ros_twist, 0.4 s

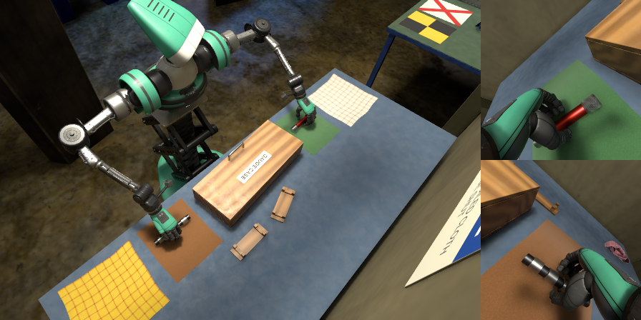R 484 -432 841, 0 0 -100, 100 2 0, 40, tips 15 19 124, 21 74 125, 4 74 125, -13 75 122, -27 77 109. L 488 432 845, 0 -1 -100, -100 -1 0, 36, tips 15 -21 124, 21 -72 125, 4 -72 125, -13 -72 122, -28 -75 109. Base. Camera 1014 -601 2069, -39 41 -82, 71 70 2

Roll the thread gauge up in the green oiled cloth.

right_twist: {linear: {x: -0.007, y: 0.000, z: 0.084}, angular: {x: 0.00, y: 0.00, z: 0.00}}
right_gripper: {position: 0.040}
right_thumb: {thumb_x: 0.000, thumb_y: 0.000, thumb_z: 0.000}
right_index: {index_x: 0.000, index_y: 0.000, index_z: 0.000}
right_middle: {middle_x: 0.000, middle_y: 0.000, middle_z: 0.000}
right_ring: {ring_x: 0.000, ring_y: 0.000, ring_z: 0.000}
right_little: {little_x: 0.000, little_y: 0.000, little_z: 0.000}
left_twist: {linear: {x: -0.020, y: 0.000, z: 0.087}, angular: {x: 0.00, y: 0.00, z: 0.00}}
left_gripper: {position: 0.036}
left_thumb: {thumb_x: 0.000, thumb_y: 0.000, thumb_z: 0.000}
left_index: {index_x: 0.000, index_y: 0.000, index_z: 0.000}
left_middle: {middle_x: 0.000, middle_y: 0.000, middle_z: 0.000}
left_ring: {ring_x: 0.000, ring_y: 0.000, ring_z: 0.000}
left_little: {little_x: 0.000, little_y: 0.000, little_z: 0.000}
cmd_vel: {linear: {x: 0.000, y: 0.000}, angular: {z: 0.000}}
